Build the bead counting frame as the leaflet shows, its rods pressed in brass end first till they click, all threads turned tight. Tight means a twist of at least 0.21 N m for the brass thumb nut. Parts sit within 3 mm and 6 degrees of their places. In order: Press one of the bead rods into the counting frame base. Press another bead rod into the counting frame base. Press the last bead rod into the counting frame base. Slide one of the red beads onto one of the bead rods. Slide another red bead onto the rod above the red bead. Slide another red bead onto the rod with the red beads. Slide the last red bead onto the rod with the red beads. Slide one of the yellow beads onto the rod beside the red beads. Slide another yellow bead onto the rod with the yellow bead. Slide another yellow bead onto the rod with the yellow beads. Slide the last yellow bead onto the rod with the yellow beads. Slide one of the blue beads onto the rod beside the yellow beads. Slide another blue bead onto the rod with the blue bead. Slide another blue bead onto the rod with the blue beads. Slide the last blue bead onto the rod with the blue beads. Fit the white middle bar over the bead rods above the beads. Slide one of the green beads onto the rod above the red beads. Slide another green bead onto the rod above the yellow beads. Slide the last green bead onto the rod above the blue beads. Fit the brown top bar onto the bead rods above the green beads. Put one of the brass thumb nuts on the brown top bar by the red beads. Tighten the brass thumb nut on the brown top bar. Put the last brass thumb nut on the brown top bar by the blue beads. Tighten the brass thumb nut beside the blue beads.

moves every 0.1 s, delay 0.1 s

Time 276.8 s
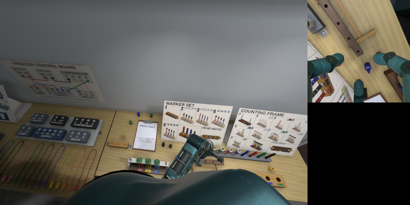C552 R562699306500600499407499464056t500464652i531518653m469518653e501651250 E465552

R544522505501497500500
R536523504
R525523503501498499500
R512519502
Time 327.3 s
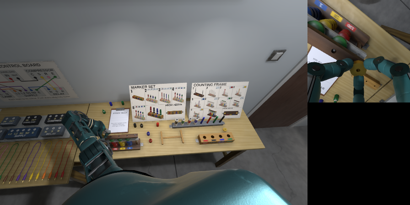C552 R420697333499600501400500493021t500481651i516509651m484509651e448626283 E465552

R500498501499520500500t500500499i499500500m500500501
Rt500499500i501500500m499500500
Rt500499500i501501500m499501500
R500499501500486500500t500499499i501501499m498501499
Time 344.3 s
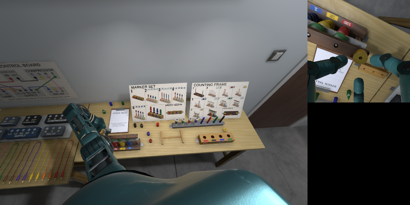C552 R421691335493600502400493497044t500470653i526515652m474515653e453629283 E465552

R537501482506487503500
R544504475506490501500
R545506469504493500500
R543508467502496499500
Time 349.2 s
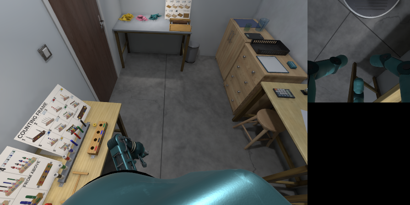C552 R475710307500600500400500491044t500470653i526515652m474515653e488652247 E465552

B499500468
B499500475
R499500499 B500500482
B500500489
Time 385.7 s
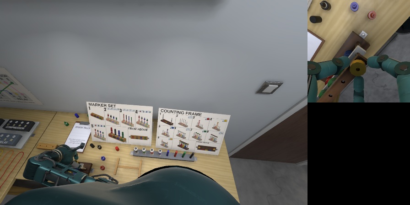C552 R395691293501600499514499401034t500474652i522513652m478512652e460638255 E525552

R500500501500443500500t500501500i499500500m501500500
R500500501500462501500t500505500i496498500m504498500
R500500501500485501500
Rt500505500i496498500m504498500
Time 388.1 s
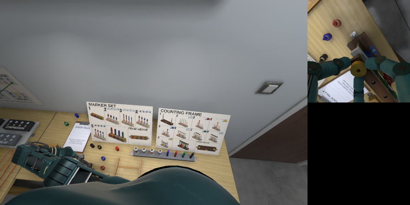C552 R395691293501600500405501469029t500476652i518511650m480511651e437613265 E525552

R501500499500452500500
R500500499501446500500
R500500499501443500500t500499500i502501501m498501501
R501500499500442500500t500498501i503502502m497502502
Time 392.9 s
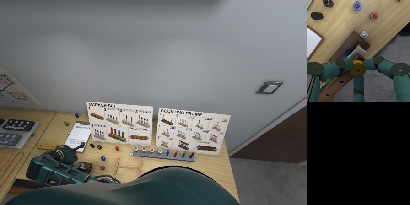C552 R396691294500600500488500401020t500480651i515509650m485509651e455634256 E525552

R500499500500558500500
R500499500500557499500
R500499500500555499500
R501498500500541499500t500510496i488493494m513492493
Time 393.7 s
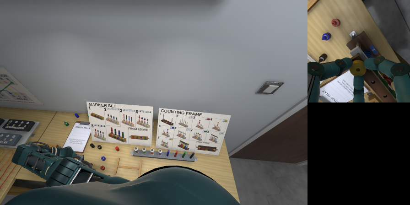C552 R396691293500600500405500469024t500479652i517510651m483510652e438614265 E525552

Rt500497499i502501499m499501499
Rt500499500
R500500500500489500500
R500500500500469500500
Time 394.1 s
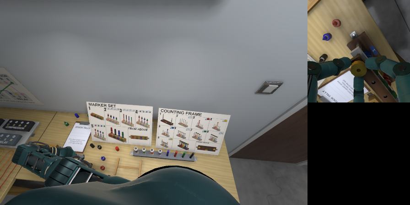C552 R395691294500600500406500467028t500477651i519511650m481511651e438615264 E525552

R500500499500453500500t500499500i502501501m498501500
R500500499500446500500t500497501i503501502m497502501
R501500499500443500500i503502502m497502501
R501500499500442500500
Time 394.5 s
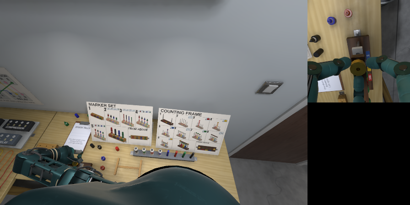C552 R395691294500600500440500420031t500476651i521512651m479512651e447627259 E525552

R501501500500442500500t500499500
R501501500500442500500t500499500
R501500500500442501500
R501500500500442501500
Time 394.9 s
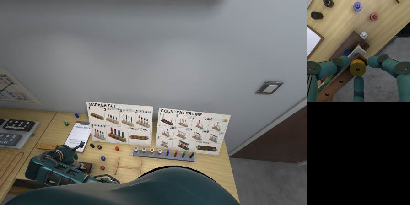C552 R395691293501600499523499403035t500474652i522513652m478513652e461639255 E525552

R500500501500449501500t500503500i497498500m502499500
R500500501500471501500t500504500i496498500m503498500
Rt500504500i496498500
R500501500500499500500t500504500i496498500m503498500
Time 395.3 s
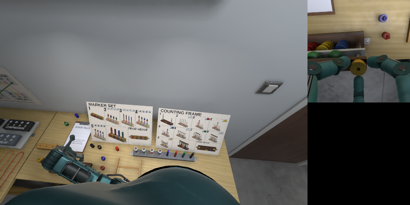C552 R395691293500600500580500440030t500477652i520511652m479512652e469643256 E525552

R500500500500507500500t500501500i498499499m501499500
R500500499499529500500t500509496i488493494m511494495
R500500499499549500500t500516492i480488488m520489489
R500500500500557500500t500517492i480488488m520489489
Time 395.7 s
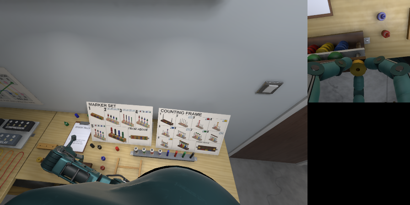C552 R395691293500600500567500426024t500479652i516509651m482510651e468642255 E525552

R500499500501558500500t500518491i479488487m520488488
R500499500501558499500t500520490i478487486m522487486
R500499500500558499500i479487486m521488487
R500499501500559500500t500519490i479488487
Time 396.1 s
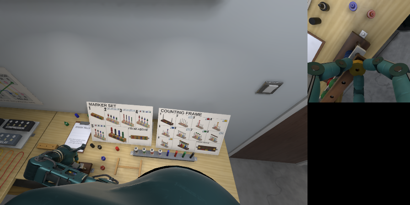C552 R396691293500600500478500403020t500480652i514508651m484509651e453633257 E525552

R501499501500558500500i480488487m520488487
R501499501500556500500
R502499501500550499500t500514493i485491491m515491491
R502498501500531499500t500505498i494497497m505497497
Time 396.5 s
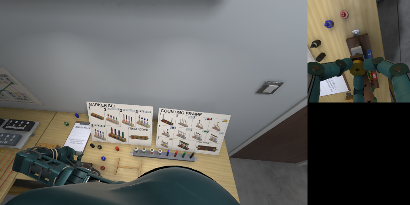C552 R395691293499600500417500444020t500480651i515508651m484509651e442621262 E525552

R502498500499512500500t500499500i501500500m499500500
R502499500t500498500
R502499500499496500500t500498500i501500500m499500500
R501500500500479500500t500498500i501501500m499500500
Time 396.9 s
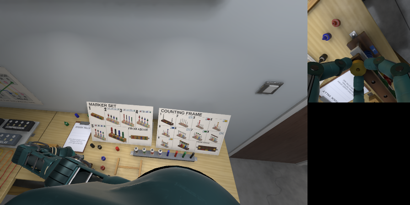C552 R396691293500600500405501470025t500478652i517510651m482510651e438613265 E525552

R500501500500461501500t500498500i502501499m499501499
R500501499499450501500
R500500499500444500500
R501500499500442500500t500499501i503501501m498501501
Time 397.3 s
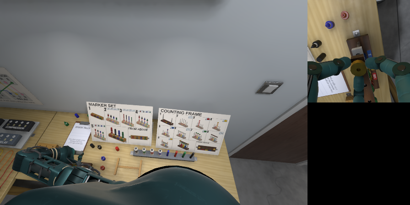C552 R395691294500600499439500421029t500476652i519511651m480511651e449629258 E525552

R501500499500442500500t500498500i503502501m498501501
R500500500500442501500t500498500i503502501m498501501
R500501500500442501500t500498500i502501501m498501501
R501501500500442500500i502501501
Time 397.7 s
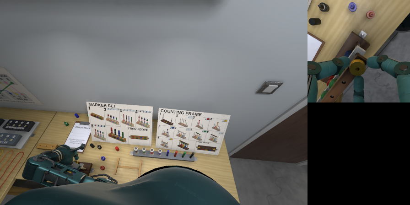C552 R395691293501600499510499400033t500474652i521512651m479512652e459638255 E525552

R501500501500442500500
R500500501500457501500t500504500i496498500m504498500
R500500501500480502500
Rm504498500
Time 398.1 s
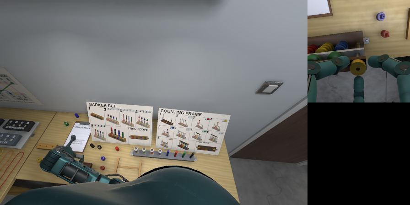C552 R395691294501600500577500437035t500474652i522513652m478513652e468643256 E525552

Rt500504500i496498500m503498500
R500500499500515500500t500502499i496498498m504498498
R500500499499539499500t500512494i484491491m516491491
R500500499499554500500t500520490i476486484m525486484
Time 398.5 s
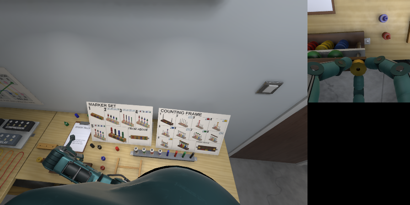C552 R395691294500600500575500434025t500478652i517510652m482510652e469643255 E525552

R500500500501558500500t500523488i474485482m526485482
R500499499501559499500t500525486i471483479m529483479
R500499499500559499500
R500499500500559500500t500523487i473484481
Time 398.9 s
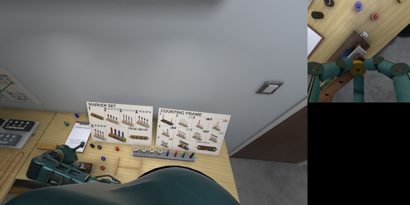C552 R395691293500600500501500400020t500480651i515509650m484509651e458637255 E525552

R500499500500558500500m528483480
R500499500500557499500
R500499500500555499500
R501498500500543499500t500513494i485491491m517490491
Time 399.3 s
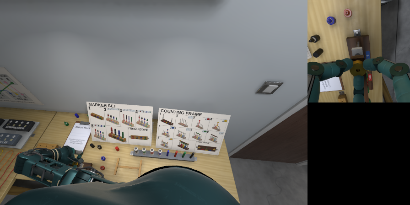C552 R395692293499600500418500442020t500480651i515509650m484509651e441619263 E525552

R501498500500522499500t500501500i498499500m502499500
Rt500499500i501500500m499500500
Rt500499500i501500500
Rt500499499i501501499m499501499
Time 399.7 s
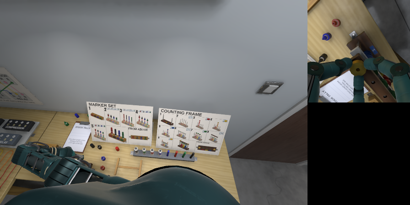C552 R396691293500600500405501469024t500479652i516509651m483510652e438613265 E525552

Rt500498499
Rm500500499
R500500501500491500500t500500501
R500500500500471500500t500501500
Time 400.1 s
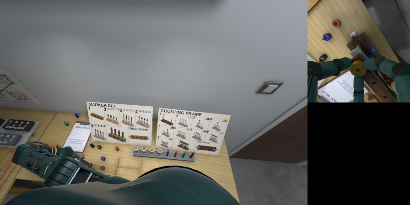C552 R395691293500600500406500467027t500477650i518510650m481511651e438615265 E525552

R500500499500456500500t500501500
R501500499500450500500
R501500499500448500500
R501501500500447500500
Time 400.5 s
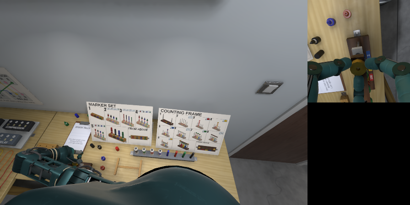C552 R395691294500600500444500417027t500478651i518510651m481511651e449630258 E525552

R500501500500447500500
R500500500500448500500
R501500500500448501500t500499500i502501500m498501500
R501500500500448501500
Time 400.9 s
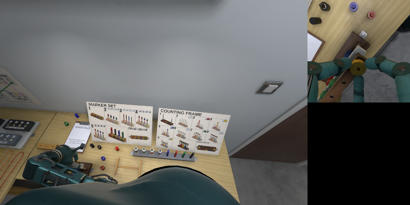C552 R395691293501600500520499402027t500477651i518511651m481511651e462640255 E525552

R501500500500456500500t500497502i503502502m501499502
R501500501500476500500t500497502i503502502m501499502
Rt500497501m502499501
Rt500504499i496498499m504498498
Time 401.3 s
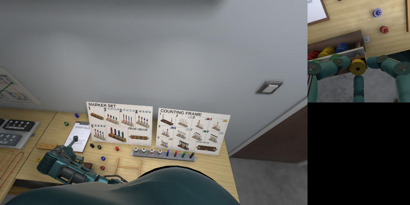C552 R395691294501600500565500424032t500474653i521512652m481511653e467642255 E525552

R500500499500508500500t500517493i480489490m519489489
R500500499500528500500t500503500i497499500m502499500
R500499500500545500500i501501501m501500500
R500499501501552500500t500512495i487493493m515491492
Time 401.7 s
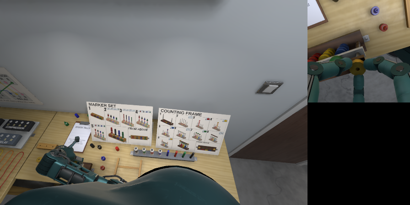C552 R395691293500600499550499414022t500479651i516509650m484509651e465641255 E525552

R500500501501553500500t500524487i473484481m528483480
R500500501500552500500t500527484i471483478m532481475
R501499501500552500500t500524486i473484480m530483477
R501499501500553499500t500522488i475485482m528484480
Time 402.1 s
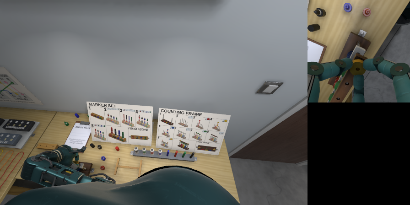C552 R396691294500600500475500403020t500480651i515509650m485509651e454634256 E525552

R502499501500553499500t500517492i480489488m522487486
R502499500500551500500t500519490i477487485m525485483
R502499500500544500500t500523488i473484481m529483479
R502499500499526499500t500523487i472484480m529483478
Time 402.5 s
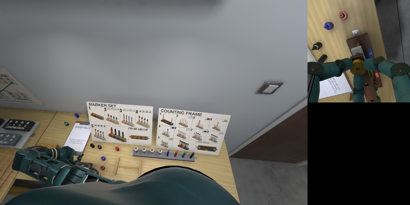C552 R395691294500600501414500448021t500480651i515509650m485509651e442620262 E525552

hold
Rt500522488
R501499499i473484481
R501499499500500501500t500515493i481489489m520489488
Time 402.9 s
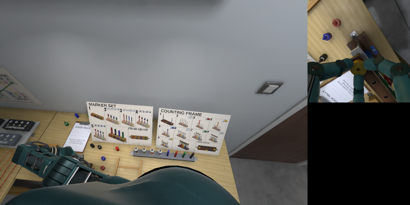C552 R396691294501600500405501469020t500481651i516509650m485509651e437612266 E525552

Rt500504499i495497498m505497498
Rt500499500i501500500m499500500
Rt500499500
R501500499499494500500t500498499i501501499m499500499
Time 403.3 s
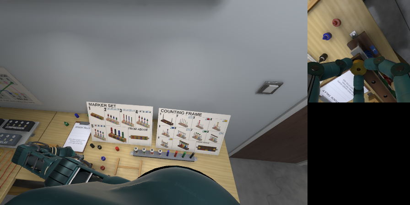C552 R395691294500600501405501469023t500479651i517510651m483510652e437613265 E525552

R500501500499476500500t500498499i502501499
R500502500500459500500t500498500m500500499
R500501499500452500500t500500501
R501500498500457500500t500500502i501500502m498501501
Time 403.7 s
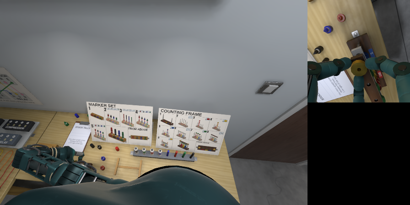C552 R395691294500600500420500440027t500477650i519511650m481511651e442621261 E525552

R501499499501475501500t500502501m498501501
R500500500t500503501i499500502m498501501
R499501501500499500500t500504501i497498501
R499501501500503500500t500504500i496498500
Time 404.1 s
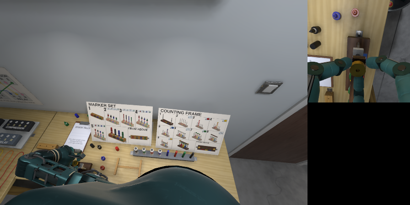C552 R395691294500600500450500413028t500479652i520511652m480512652e449630258 E525552

R499500500500512500500t500504498i495497498m505497498
R499499499500521500500t500512493i485492491m516491492
R499500499500524500500t500519490i477487485m524486486
R499499500500524500500t500521488i474485482m526485483
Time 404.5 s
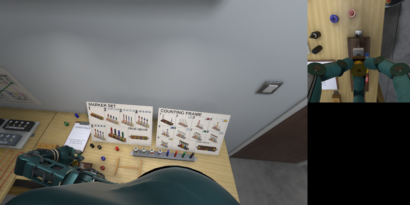C552 R395691294500600500437500423022t500482652i516509652m482510651e446626259 E525552

R500498500500525500500t500524486i471483479m529483480
R500499500500525500500
R500499500500525500500
R501498500500522500500i473484480m527484481
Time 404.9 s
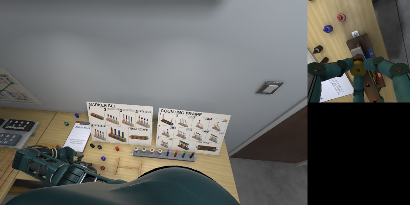C552 R395692293500600500414500450020t500481652i515509651m484509650e440619263 E525552

R502498500500514500500
hold
Rm526484482
hold
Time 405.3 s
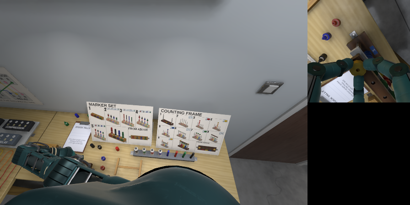C552 R396692293501600500405501468020t500481652i515509651m484509650e437613265 E525552

Rt500517492i482489489m518489490
Rt500504498i495497498m505497498
R502499501t500499500i501500500m500500499
Rt500499500i501501500m499500500
Rt500499499i501501499m499500499
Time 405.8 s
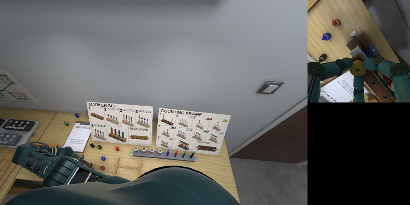C552 R395691294501600500405501469024t500479652i517510652m482510651e437612266 E525552

Rt500498499i501501499m499500499
R500500500500494500500t500496500i502501499m498501499
R500500499500475500500i502501500
R500500499499459500500
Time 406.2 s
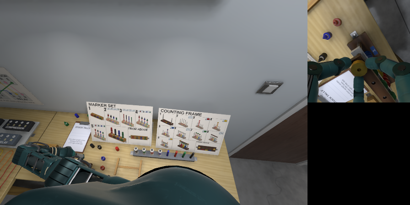C552 R395691294500600500408500461029t500476652i519511651m480511650e437613265 E525552

R501500499500452500500m501500500
R501499499501457500500t500502501i500500502m500500502
R501500500501475500500t500503500i499499501m504497502
Rt500504501i497499501m501499502
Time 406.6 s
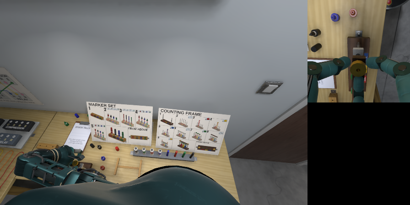C552 R395691294501600500450501414030t500477652i520511652m480512652e448629258 E525552

Rt500505500i496498500m503498500
R500501500500504500500t500501500i499499500m502499499
R500500499500513500500t500507496i490494495m512493494
R501500499500520500500t500513493i482490490m519489490
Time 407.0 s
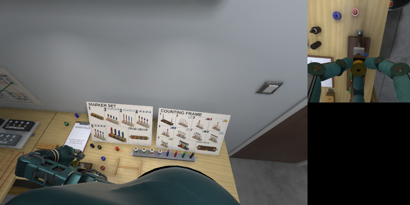C552 R395691294500600500447501415025t500479653i517510652m481511652e449629258 E525552

R501500500500524500500t500516492i481489488m521488488
R501499500500525500500t500518491i479488486m523487486
R500499500500525500500t500521489i476486483m526485483
R500499500500525500500t500522487i473484480m530482478
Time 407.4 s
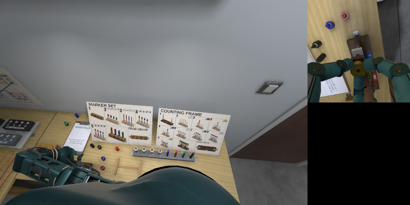C552 R396692293500600500421501439020t500482651i515509651m483510652e444623261 E525552

R500499501500525500500t500522487
R500499501500522500500m531482478
R501498502500514500500t500523486m532481476
Rt500525486i473484480
